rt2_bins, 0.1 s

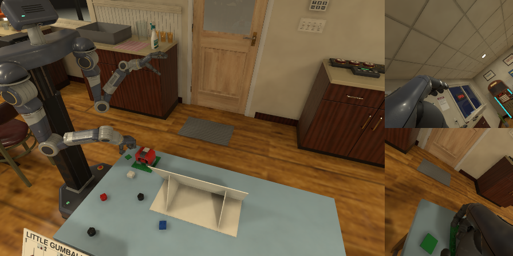R 410 4 63, 0 0 -100, 28 96 0, 26, tips 16 19 107, 16 75 108, 7 44 74, -10 40 66, -21 39 59. L 467 390 448, 89 24 -38, -36 -9 -93, 96, tips 15 12 123, 21 -106 124, 4 -106 125, -13 -107 122, -28 -104 102. Base. Camera 1049 -747 955, -25 75 -61, 94 33 3

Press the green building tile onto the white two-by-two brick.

0 126 128 117 128 128 122 185 128 128 128 128 128 128 128 128 128 128 128 128 128 128 128 128 128 128 128 128 128 0 128 128 128 128 128 128 128 128 128 128 128 128 128 128 128 128 128 128
